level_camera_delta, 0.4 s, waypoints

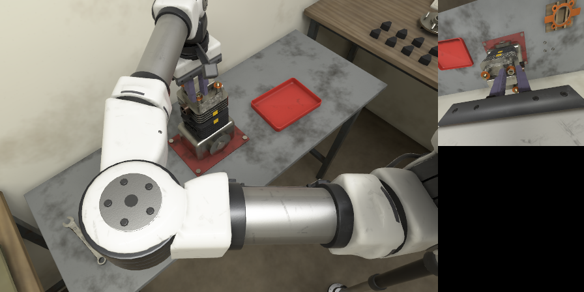R -69 482 462, -1 100 1, -77 0 -64, 22. Base. Camera 1458, -4 84 55, 100 4 0

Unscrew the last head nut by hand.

R500501500500500500478 B500500500
